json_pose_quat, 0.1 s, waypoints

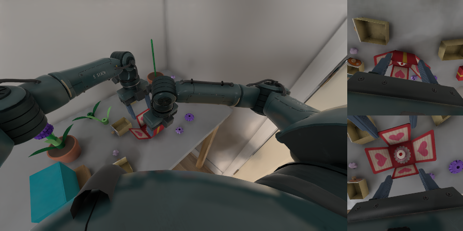R 413 -99 830, 20 8 -98, 37 -93 0, 69. L 516 -57 832, -19 -8 -98, 37 -93 0, 69. Base. Camera 99 -29 1273, 60 -25 -76, -38 -92 0
{"right": {"position": [0.413, -0.099, 0.830], "rotation": [0.019, -0.976, -0.188, -0.107], "gripper": 0.069}, "left": {"position": [0.516, -0.057, 0.832], "rotation": [0.019, 0.977, 0.187, -0.101], "gripper": 0.069}, "base": [0.000, 0.000, 0.000]}

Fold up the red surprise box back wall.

{"right": {"position": [0.435, -0.090, 0.823], "rotation": [0.031, -0.969, -0.187, -0.160], "gripper": 0.066}, "left": {"position": [0.495, -0.066, 0.822], "rotation": [0.030, 0.970, 0.184, -0.159], "gripper": 0.066}}
